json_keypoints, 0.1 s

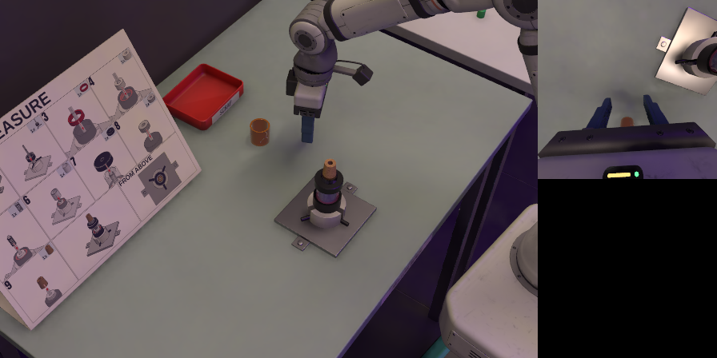R 537 115 73, 0 0 -100, -52 85 0, 55. Base. Camera -106 903 1108, 45 -47 -76, -72 -69 0
{"arm": {"points": [536.9, 115.2, 192.5, 556.3, 82.8, 72.6, 517.3, 147.0, 72.5]}, "base": [0.0, 0.0, 0.000]}

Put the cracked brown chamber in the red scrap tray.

{"arm": {"points": [547.7, 120.4, 192.3, 567.1, 88.2, 72.3, 528.2, 152.4, 72.3]}}
